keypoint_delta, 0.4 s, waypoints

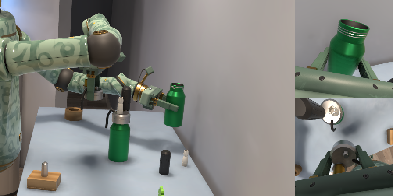R -139 384 1485, 1 100 1, -13 1 -99, 58. L 142 434 1619, 95 19 -26, -27 0 -96, 65. Base. Camera 1457, 2 25 97, 100 -9 0

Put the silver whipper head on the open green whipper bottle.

R500499500498500490501500510 L500494500504499510498499490 B500500500
